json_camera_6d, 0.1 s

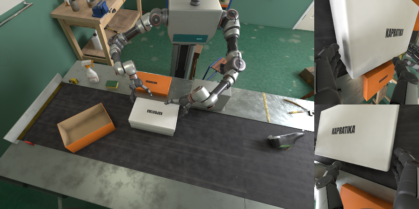R -109 -51 1127, 34 88 34, -92 23 31, 120, tips 0 -69 145, 23 68 147, 0 68 147, -23 68 147. L 118 28 1082, -62 40 68, -76 -54 -37, 120, tips 0 70 145, 23 -68 147, 0 -68 147, -23 -68 147. Base. Camera 1038, 0 -56 -83
{"right": {"position": [-0.109, -0.051, 1.127], "rotation": [-0.197, 0.420, -0.886, -0.920, 0.233, 0.315], "gripper": 0.120, "thumb": [0.000, -0.069, 0.145], "index": [0.023, 0.068, 0.147], "middle": [0.000, 0.068, 0.147], "ring": [-0.023, 0.068, 0.147]}, "left": {"position": [0.118, 0.028, 1.082], "rotation": [-0.217, 0.742, -0.634, -0.758, -0.538, -0.369], "gripper": 0.120, "thumb": [0.000, 0.070, 0.145], "index": [0.023, -0.068, 0.147], "middle": [0.000, -0.068, 0.147], "ring": [-0.023, -0.068, 0.147]}, "base": [0.000, 0.000, 0.000]}

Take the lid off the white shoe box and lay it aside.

{"right": {"position": [-0.115, -0.030, 1.109], "rotation": [-0.204, 0.481, -0.852, -0.926, 0.186, 0.327], "gripper": 0.117, "thumb": [0.000, -0.066, 0.145], "index": [0.023, 0.067, 0.147], "middle": [0.000, 0.067, 0.147], "ring": [-0.023, 0.067, 0.147]}, "left": {"position": [0.111, 0.035, 1.072], "rotation": [-0.212, 0.681, -0.701, -0.807, -0.526, -0.267], "gripper": 0.118, "thumb": [0.000, 0.068, 0.145], "index": [0.023, -0.068, 0.146], "middle": [0.000, -0.068, 0.146], "ring": [-0.023, -0.067, 0.146]}, "base": [0.000, 0.000, 0.000]}
